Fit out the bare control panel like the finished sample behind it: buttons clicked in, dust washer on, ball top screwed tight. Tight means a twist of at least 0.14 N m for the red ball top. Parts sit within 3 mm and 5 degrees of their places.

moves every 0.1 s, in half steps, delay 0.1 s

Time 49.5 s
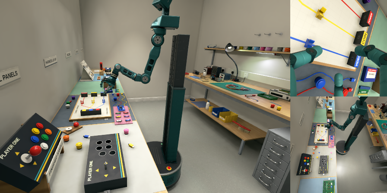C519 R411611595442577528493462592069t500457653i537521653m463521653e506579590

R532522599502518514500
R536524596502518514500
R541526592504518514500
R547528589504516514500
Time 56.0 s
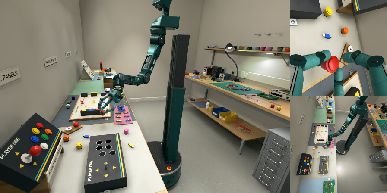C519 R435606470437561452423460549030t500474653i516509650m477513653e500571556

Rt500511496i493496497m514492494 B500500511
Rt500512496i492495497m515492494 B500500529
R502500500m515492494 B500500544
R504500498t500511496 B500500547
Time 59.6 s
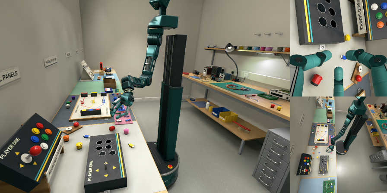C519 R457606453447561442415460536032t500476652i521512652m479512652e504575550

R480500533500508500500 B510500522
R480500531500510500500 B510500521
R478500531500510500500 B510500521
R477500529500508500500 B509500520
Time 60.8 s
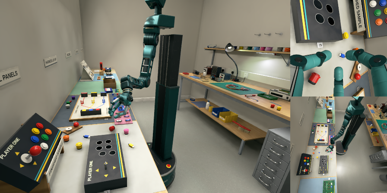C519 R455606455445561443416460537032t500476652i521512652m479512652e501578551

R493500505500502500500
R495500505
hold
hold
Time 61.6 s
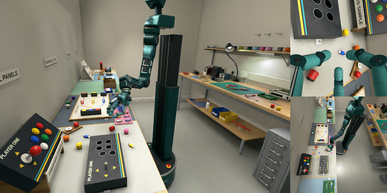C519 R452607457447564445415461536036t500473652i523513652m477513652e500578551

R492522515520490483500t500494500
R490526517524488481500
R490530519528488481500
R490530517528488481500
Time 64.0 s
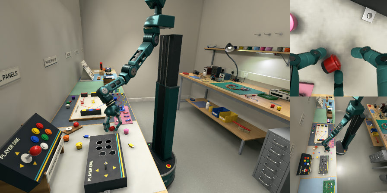C519 R448638465491598482401490498053t500465653i530518652m470517652e473553523

hold
Rt500506500i496498500m505497500
Rt500511500i491495500m509495500
Rt500512500i490494500m510494500
Rt500505500i491495500m506497500
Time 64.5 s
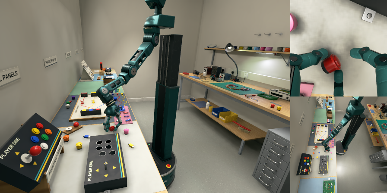C519 R448638465491598482401490498044t500471653i527516652m474515652e473552523

Rt500505500i496498500m504497500
Rt500502499i499500500m502499499
Rt500506498i496498498m507496497
Rt500509496i491495495m512493494
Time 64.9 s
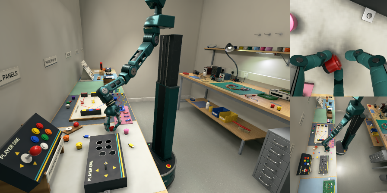C519 R448638465491598482401490498031t500476653i520511652m478513653e473552523

Rt500512495i488493494m515491493
hold
Rt500508497i499500500m510494496
Rt500505498i506503503m506496498
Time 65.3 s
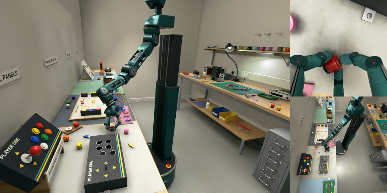C519 R448638465491598482401490498021t500477652i509505647m480512652e473552523

Rt500506498i505503503m508496498
Rt500505498i504502502m507496497
Rm507496497
R498490500
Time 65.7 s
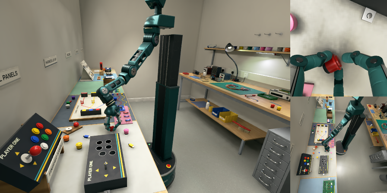C519 R448638465491598482401490498025t500477652i514508650m479512653e473552523

R494472499t500506498
R492468497495502505500
R494480497485506512500
R496492500478508519500i499500500m507496497
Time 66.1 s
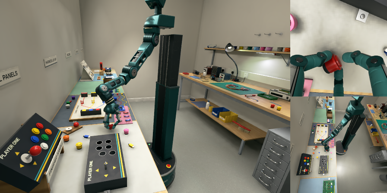C519 R447633465489597480401489498026t500477652i515508650m479512652e475556525

R496492500472510521500
R496492498470510522500i501500500
R496494498471510524500
R496494498471510524500
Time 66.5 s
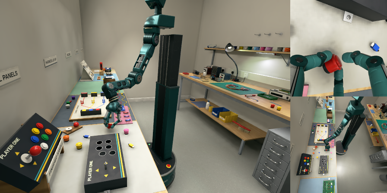C519 R446631464474590464404475509026t500477652i514508650m479512652e484569538

R496494498473510523500i499500500
R494496499472510521500
R494498497470510522500
R494498497471510524500
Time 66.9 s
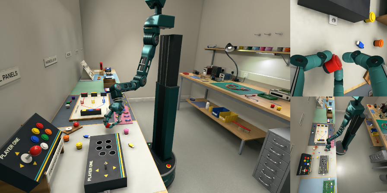C519 R444629463456574449410462523026t500477652i515508650m479512652e494576549

R494500497471510524500
R494502497470510522500i501500500
R494506497472510521500t500507498i499500500m508495497
R496510498472510521500t500506498i501500500m507496497
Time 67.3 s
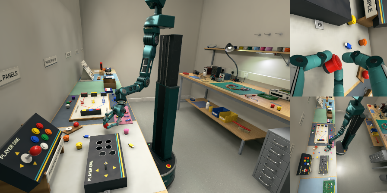C519 R442629462441553439420455539026t500477652i514508650m479512652e500579557

R498510498474508521500
R500510500480506517500t500507497i499500499m508495496
R500506500485506512500t500506498i501500500m507496497
R500504502491504507500
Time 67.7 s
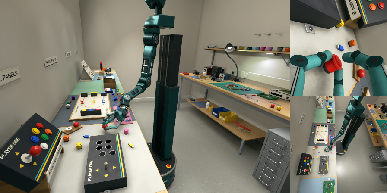C519 R441630462431532435429452552026t500477653i514508650m479512652e503580560

hold
hold
R500500500
hold
R500506500
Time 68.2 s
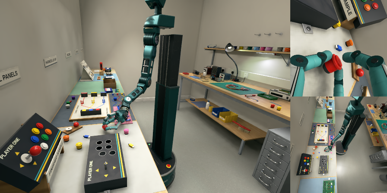C519 R441631462429527435432452555026t500477653i515509650m479512652e504580560

R500516500
R500520500
R498518500
R500514500
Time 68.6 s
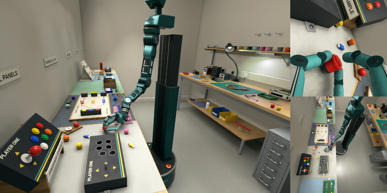C519 R441633462429527435432452555026t500477653i515509650m479512652e503580559

hold
hold
R500500500
hold
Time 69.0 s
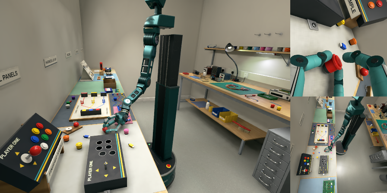C519 R441635462429527435432452555026t500477653i515509650m479512652e502580558

Rt500503499m503498499
Rt500499500m501500500
Ri501501500m499500500
Rt500498500i502501500m499501500
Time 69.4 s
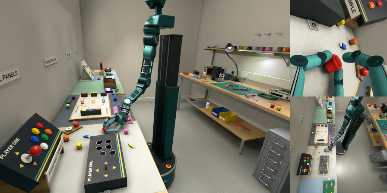C519 R441635462429527435432452555027t500476653i515509650m479512653e502580558

Rt500498500i503502500m498501500
Rt500497500i503502500m497502500
Rt500492500i509505502m493504500
Rt500491500i511506502m493504500
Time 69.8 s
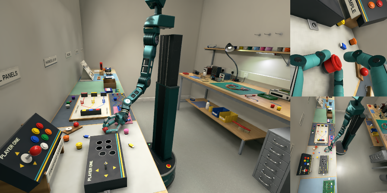C519 R441635462429527435432452555032t500474653i518510650m477513653e502580558

Ri510506502
hold
hold
hold
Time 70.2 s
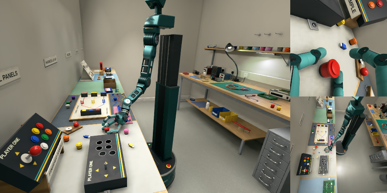C519 R441635462429527435432452555051t500465653i528516652m470517653e502580558

hold
hold
R500482500t500496500i505503501m496502500
R500466498502498498500t500492500i508505501m493504500
R502458500507494493500
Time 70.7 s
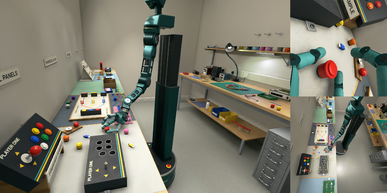C519 R441633462429527435432452555057t500463653i531518653m468518653e503580558

R500458502514492486500
R500464504518492482500
R498472504520492481500
R500484504520490481500
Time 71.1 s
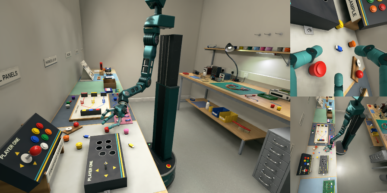C519 R442625462436542435424454545069t500457653i537521653m463521653e503581561

R500494504516490484500
R500500502512494486500
R500504502509496491500
R500504500
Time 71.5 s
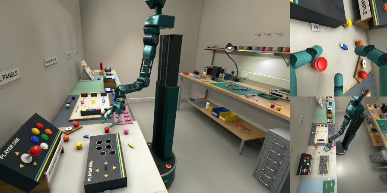C519 R442624463446556437416459536069t500457653i537521653m463521653e500580558

hold
hold
hold
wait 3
Re500512500
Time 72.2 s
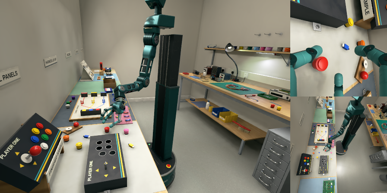C519 R442625463446557437416459535069t500457653i537521653m463521653e499579557

R500498500e500524500
Re500532500
R500498500e500534500
Re498536498
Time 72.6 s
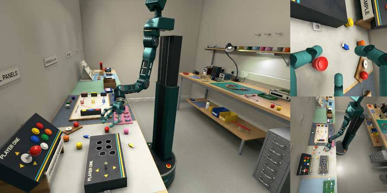C519 R442624463446557438416459535069t500457653i537521653m463521653e499584557

Re498536498
R500498500500500500500e498536496
R500500500e498532496
Re498526496
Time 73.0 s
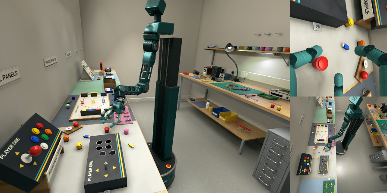C519 R442624463447557438416459535069t500457653i537521653m463521653e499591557

hold
Re498510498
hold
R500502500
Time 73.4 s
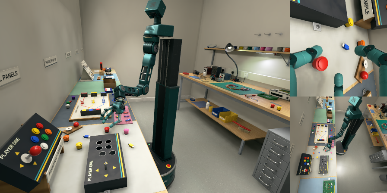C519 R442625463447557438416459535069t500457653i537521653m463521653e499595556

hold
hold
hold
R512492503
R523486505
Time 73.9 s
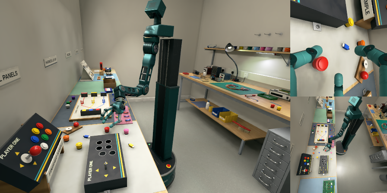C519 R442624463447557438416459535069t500457653i537521653m463521653e499596556

R519500506502500498500
R510516503
hold
R500506500
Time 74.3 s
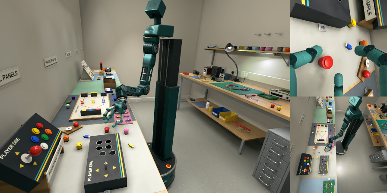C519 R446625464447558438415459534069t500457653i537521653m463521653e500596558

hold
hold
R490514497t500504500i497498500m503498500
R477528495t500510500i492495500m508496500
